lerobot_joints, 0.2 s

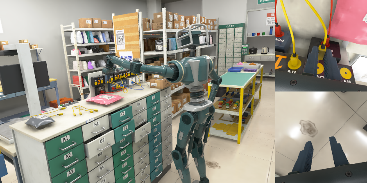R joints 2 56 -85 79 -164 25 -81, 93 -379 584, -1 -1 -100, 44 90 -1, 34. L joints 122 67 -112 69 94 -82 13, 533 541 1192, 32 7 -94, -22 98 0, 13. Torso joints 486. Base. Camera -987 1472 1515, 74 -62 -24, -65 -76 -6
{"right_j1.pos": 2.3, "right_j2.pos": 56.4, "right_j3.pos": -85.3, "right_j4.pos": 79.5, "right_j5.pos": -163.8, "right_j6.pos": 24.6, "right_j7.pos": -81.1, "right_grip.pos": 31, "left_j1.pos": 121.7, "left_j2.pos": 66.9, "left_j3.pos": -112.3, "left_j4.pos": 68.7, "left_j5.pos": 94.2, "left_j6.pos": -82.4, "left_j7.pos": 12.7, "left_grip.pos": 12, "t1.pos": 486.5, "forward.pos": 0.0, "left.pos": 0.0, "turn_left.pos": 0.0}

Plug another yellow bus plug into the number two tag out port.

{"right_j1.pos": 2.3, "right_j2.pos": 56.3, "right_j3.pos": -85.3, "right_j4.pos": 79.4, "right_j5.pos": -163.7, "right_j6.pos": 24.6, "right_j7.pos": -81.2, "right_grip.pos": 31, "left_j1.pos": 121.1, "left_j2.pos": 65.9, "left_j3.pos": -112.1, "left_j4.pos": 66.8, "left_j5.pos": 94.7, "left_j6.pos": -82.2, "left_j7.pos": 11.7, "left_grip.pos": 0, "t1.pos": 486.5, "forward.pos": 0.0, "left.pos": 0.0, "turn_left.pos": 0.0}
